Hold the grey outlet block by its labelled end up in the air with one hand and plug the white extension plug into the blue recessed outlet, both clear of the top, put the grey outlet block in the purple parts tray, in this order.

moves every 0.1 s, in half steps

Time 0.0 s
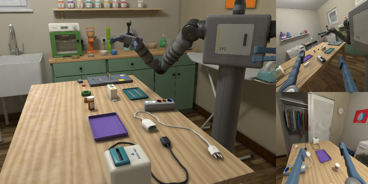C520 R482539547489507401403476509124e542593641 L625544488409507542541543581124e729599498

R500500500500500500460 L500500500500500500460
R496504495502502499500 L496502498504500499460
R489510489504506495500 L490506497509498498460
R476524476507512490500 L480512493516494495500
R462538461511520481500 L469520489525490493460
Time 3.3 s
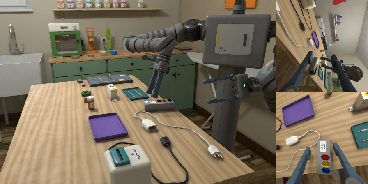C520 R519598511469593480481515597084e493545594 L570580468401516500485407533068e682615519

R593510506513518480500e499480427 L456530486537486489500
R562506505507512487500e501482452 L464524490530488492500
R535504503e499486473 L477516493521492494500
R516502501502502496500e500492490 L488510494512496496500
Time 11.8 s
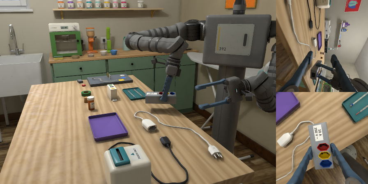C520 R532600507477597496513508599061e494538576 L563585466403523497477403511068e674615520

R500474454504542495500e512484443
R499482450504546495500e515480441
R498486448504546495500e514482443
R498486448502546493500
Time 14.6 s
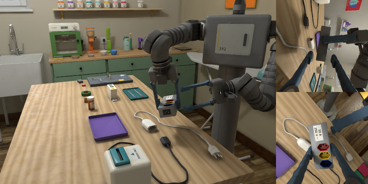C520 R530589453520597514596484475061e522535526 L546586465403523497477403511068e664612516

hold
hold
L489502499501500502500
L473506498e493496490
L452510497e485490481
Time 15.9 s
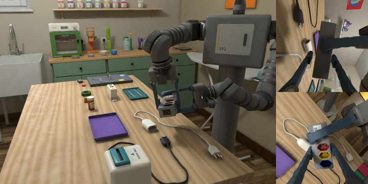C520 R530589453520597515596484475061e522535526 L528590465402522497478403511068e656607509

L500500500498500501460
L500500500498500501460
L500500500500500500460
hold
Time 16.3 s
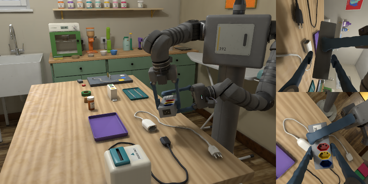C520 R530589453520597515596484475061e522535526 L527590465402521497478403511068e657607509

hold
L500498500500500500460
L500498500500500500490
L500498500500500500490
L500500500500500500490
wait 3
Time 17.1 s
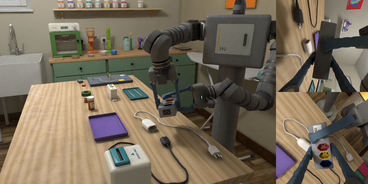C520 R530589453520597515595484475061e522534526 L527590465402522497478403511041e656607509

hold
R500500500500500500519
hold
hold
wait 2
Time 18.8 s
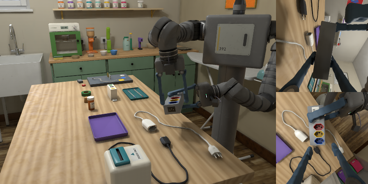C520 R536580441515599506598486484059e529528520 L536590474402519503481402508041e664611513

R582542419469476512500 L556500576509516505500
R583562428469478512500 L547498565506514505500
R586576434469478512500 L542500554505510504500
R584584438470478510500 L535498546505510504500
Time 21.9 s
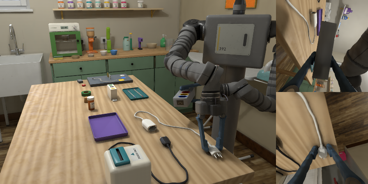C520 R565615417504596472599500514033e544557517 L550590494402514517486401503041e680616521

hold
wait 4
R500488500
R500472500
R499448498
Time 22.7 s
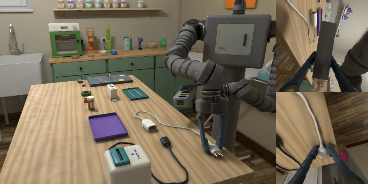C520 R565612417504596472599500514033e544556517 L550590494402514517486401503041e680616521

R497430500500498500500
R490420503498492504500 L500498497500500497500
R482420506496484508500 L501496494502500496500
R470432510494474515500 L501496489502502493500
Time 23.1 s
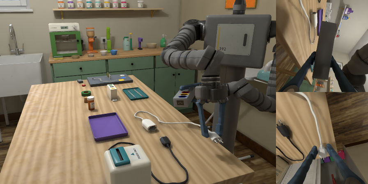C520 R563600418503596471598503519033e540550517 L550590493403515517485401503041e680615520

R460444513492466519500 L502494486503502490500
R454450513489460521500 L502494483501502489500
R451454515487458523500 L501494482501502489500
R451458515487458523500e441468535 L501492479503502485500
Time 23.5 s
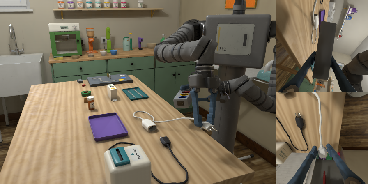C520 R557592420499594465592515537033e532545521 L551589491404520519480402502041e678614515

R451462515487458523500 L501490472504502482500
R451470515489458521500 L502484463506504475500
R451476515489456521500 L503482455507506470500
R451482515487458523500 L504478446509506463500
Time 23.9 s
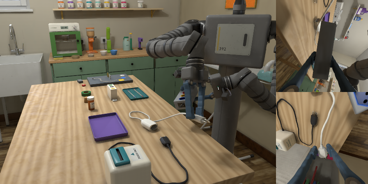C520 R547586423496590457575531559033e523542527 L551587484409534522465406499041e675610503

R450484513487458523500 L506478442509506460500
R453486514487458523500 L506476440509506460500
R453486514487458523500 L506476440509508460500
R454486515487456523500 L506476440509508460500
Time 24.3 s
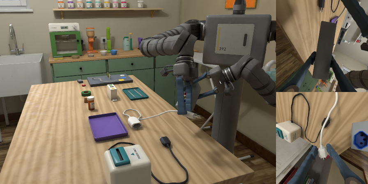C520 R540584425495587450556543570033e515541534 L552584476418550527447415495041e669598483

R452484517487456523500 L508476441509506460500e460404405
R452484517487458523500 L508474441509506460500e460400415
R453484514487458523500 L508474441508506458500e457394422
R453486514487458523500 L506474440508506458500
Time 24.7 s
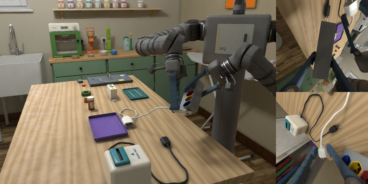C520 R532581427498582442528556578033e509542543 L553579465435568535426433493041e663582468

R453486514487458523500 L508474441508506458500
R454484515487458523500 L508474441509506460500
R458484515486458521500 L509474443509506463500
R470484508487462520500 L508476448507506467500
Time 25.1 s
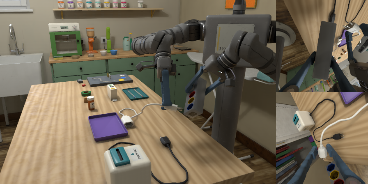C520 R524579430503577436501564577033e504542551 L554576455454578542413452493041e655562458

R490486500489466519500 L507478457505504471500
R515486491489472516500 L504484466503504478500
R537486482493476513500 L503488475502502483500
R549486478493478510500 L504492482501502489500
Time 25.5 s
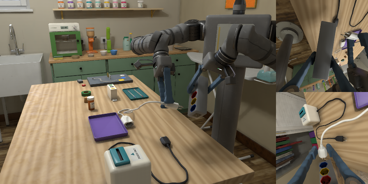C520 R526576428506574433483567572033e503542553 L555573449465582545407464494041e649547456

R552486475495480509500 L502492486501500492500
R543488480496486508500 L501492489501500494500
R532490486496490505500 L501496492501500494500
R518494491498494504500
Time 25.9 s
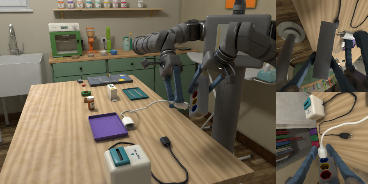C520 R533575425509573432474568569033e505541549 L555572448468583545406468494041e646543456

hold
hold
hold
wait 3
R506502501498500501500
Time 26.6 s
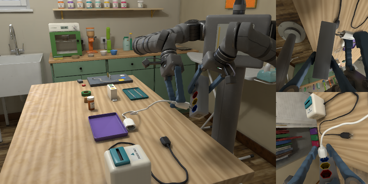C520 R534574425509573432473568568033e505541548 L555572447469583545405468494041e646542456

R513506500498500504500
R521508501
R523510500
R521508501
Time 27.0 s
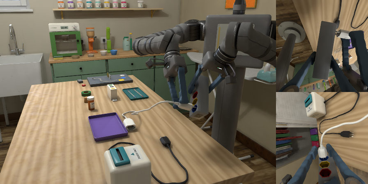C520 R536576425508572431472568568033e505542548 L555572447469583545405468494041e646542456

R521508501
R520506503
R517506502
R513506500
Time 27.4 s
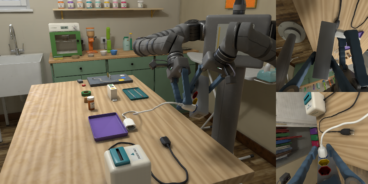C520 R540577425508572431472568568033e506542547 L555572447469584545405468494041e646542456

R513504500 L500498500500502500500
R514504499
R516504501 L498498501500504503500
R516506501 L498498501498504504500
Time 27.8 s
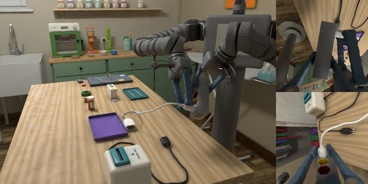C520 R541577425507572431472568568033e506543547 L556572447469584546405469494041e646542456

R516506501
hold
hold
hold
R510502500502500499510
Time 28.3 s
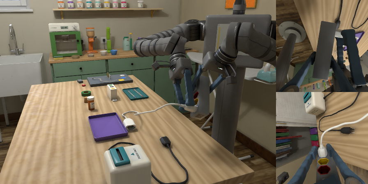C520 R542578425507572431472568568033e507543547 L556572447469584546405469494041e646542456

R510502500502500499509
hold
hold
R496500501
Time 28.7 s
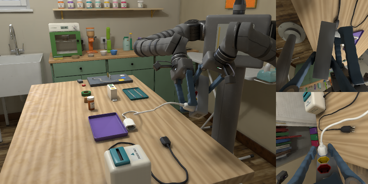C520 R543578425507572431472568568042e507543546 L555572448469583546406467496041e646542456

R483496498499500498500
R470494493 L500500500500498500500
R457492490499498498500
R457490490500498497500 L500500500500496497500
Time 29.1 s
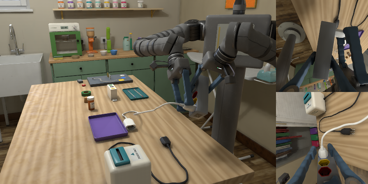C520 R539577424508572431472568568042e506543547 L555572448469583546406467495041e646542456

R467492493
hold
hold
R499500498500500500460
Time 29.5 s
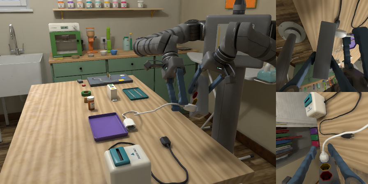C520 R535576423509572431472568568042e506542547 L555572448469584546405468494041e645542456

R500500500500500500460
R500500500500500500460
R500500500500500500463
hold
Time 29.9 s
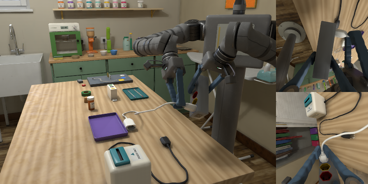C520 R535576423509572431472568568007e506542547 L555572448469584545405468494041e646542456

hold
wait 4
R506502501 L500498500500502503500
R512504499 L500498500498504504500
R517506499 L500498500498506507500
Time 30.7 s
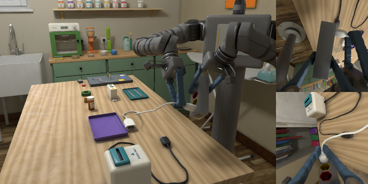C520 R535576423509572431472568568006e506543547 L555572447469583545405468494041e646542456

R524510499 L497498500496508508500
R527512499 L497498500494514512500
R530512500 L496496501494518515500
R533512500e505502494 L494494502490524523500
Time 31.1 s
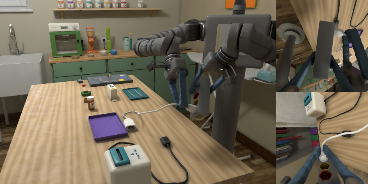C520 R538578423508572431473568568006e507543547 L556573447467583545407464498042e647543456

R536514500e505502494 L492492503489530529500
R536514500 L491492502488530530500
R537514502 L490492500486528528490
R536514505 L489492499487526525490
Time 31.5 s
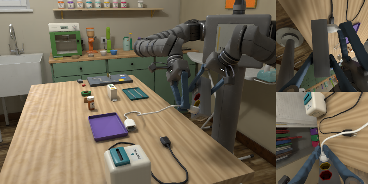C520 R539578422507572431473568568006e507543546 L556573448464581546411455509047e650546455

R536514505 L488492497488524524490
R535512506 L488492497490520520490
L488492497491514515490
L488492497491512512490
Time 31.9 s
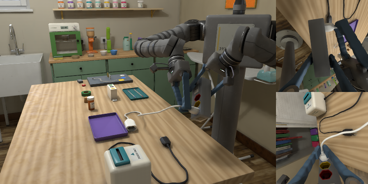C520 R540579422507571430473568568006e508543545 L556573448462580547414451514049e651547455

hold
hold
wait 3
R526506508 L488490497495504504500
R522504509 L488490497499494496500
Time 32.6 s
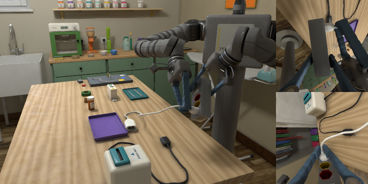C520 R540579422507571430473568568006e508544545 L556573448462580547414451514049e651547455

R515500509 L489492496502486486500
R507496510 L491496495504478479500
R497492510 L495498491506476478500
R492488509 L497500492504478479490
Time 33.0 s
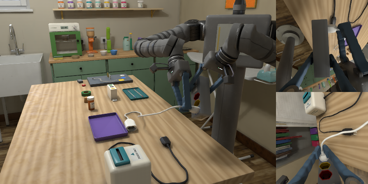C520 R540579423508572431473568568006e507543546 L555572448467582546408461502046e648544455

R486486508 L498500494503484485490
R485486507 L498500494503488488490
R488490504 L501502494501492492490
L500500497499496496490
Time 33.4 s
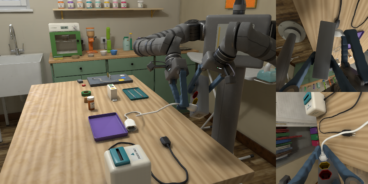C520 R538577423509572431472568568006e506542547 L555572448469583546405469494041e645541456

L502502496500498497490
L502502496502498499490
hold
hold
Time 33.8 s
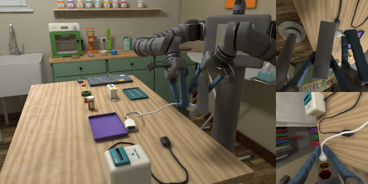C520 R538577423509572431472568568006e506542547 L555572448470583546405469494041e645541456

hold
L502502499500496497500
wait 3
R497496502500500500540
R497496502500500500540
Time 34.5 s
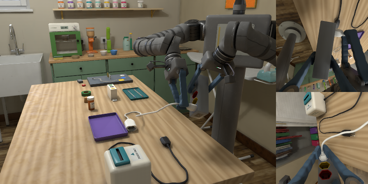C520 R538577423510572431472568568006e506542547 L555572448470584546405469494041e645541456

R497496502500500500540
R496496501498500501540
R500500500500500500540
R500500500500500500540 L500496500498500501500
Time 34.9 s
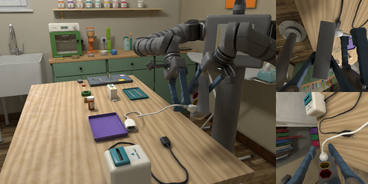C520 R537577424509572431472568568047e506542547 L555572448470584546405470492041e645541456

R502502499500500500539
R500500500
hold
hold
R498500501 L497500500498500501500
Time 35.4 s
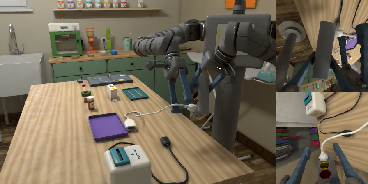C520 R537577424509572431472568567085e506542547 L555572448470584546405470493041e645541456

R486498501497494500500 L485504497495500506500
R471496502497484500500 L466510496488500514500e489522511
R450492503496472501500 L440518491480500523500
R436492506494464502500 L419524489474500532500
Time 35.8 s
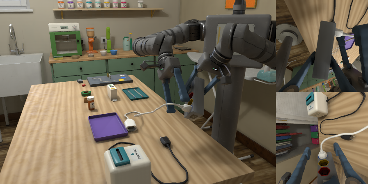C520 R532576424516571431465569563085e505542549 L549574447463584540408462495041e644543458

R430494508495458504500 L406528486470500536500e484544522
R433498508496456505500 L402528487468502540500e487546523
R439502509499456508500 L401526486466500541500
R445508510500456510500 L399526487466500541500
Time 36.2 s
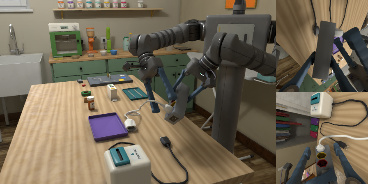C520 R521576426530571436449569552085e504541550 L533579445446580526418443505041e641550461

R447518510503456513500 L399526487466500541500
R455526510505458514500 L402526487468500540500
R465530510505464514500 L417522488471500535500
R479530509506472511500 L435518492478500527500e489528521
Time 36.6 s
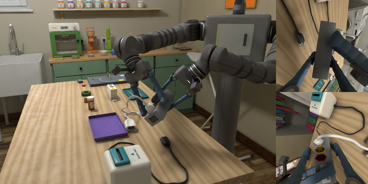C520 R514580427539574446434563539085e507538544 L517584443430570514432429517041e636558468

R489520506503484508500 L462510494486500518500e497514510
L480504497
R500504500
R500502500501500502460
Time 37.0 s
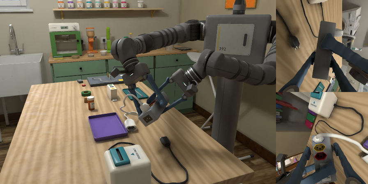C520 R513582428540576449430561537085e509537542 L514585442426567511436426519041e636560469

R500502500501500502460
R500500500501500502460
R500500500500500500460
R500498500500500500460
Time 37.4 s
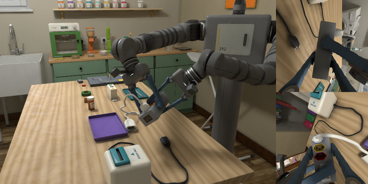C520 R513583428540576449430561537061e509537541 L514585442426567511436426520041e636560469

R500498500500500500490
R500498500500500500490
R500500500500500500490
R500500500
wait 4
L500500500500500500527
hold
hold
hold
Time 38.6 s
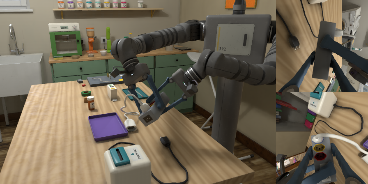C520 R513583428539576449430561537061e509537541 L514584442426567511436426520054e636560469

hold
hold
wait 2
R495500504500498503500 L510490503498498501500
R486502508499494506500 L521478504500498503500
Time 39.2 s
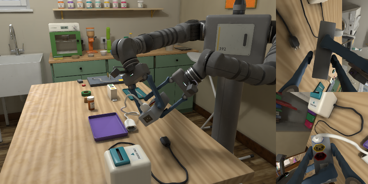C520 R513583428539577449430561537061e509537541 L514584442426567511436426520068e636560469

R474508515500488513500 L539462505499496506500
R460512523500482520500 L551452504502496506500
R449518529499476528500 L556452500501496504500
R438520535499474531500 L552456493
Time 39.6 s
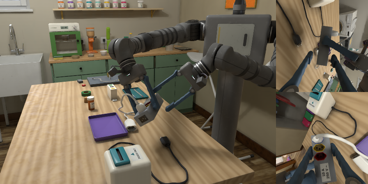C520 R507584431536580452421554530061e508536542 L521577443424564508438424518068e645564465

R432522537498472534500 L547466489
R429522539500470536500 L543472484
R429522539501470537500 L541476484
R429522539501470537500 L538478484502502499500
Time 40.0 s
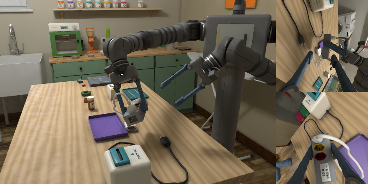C520 R496588437527586457408536515061e507534544 L529572440424564508438424518068e651563461

R429524539500470536500 L533482484
R429524539498470537500 L527482489
R429524539498470534500 L521488491
R432524540498470534500 L516490495
